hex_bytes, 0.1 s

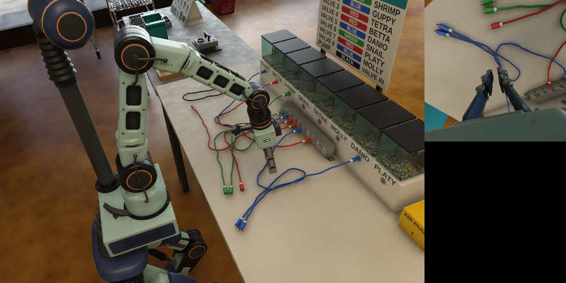R 111 804 834, 17 99 1, -10 0 100, 15. Base. Camera 929, -7 63 77, 99 10 0

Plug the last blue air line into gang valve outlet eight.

79987E87E7B7822634E42800800800
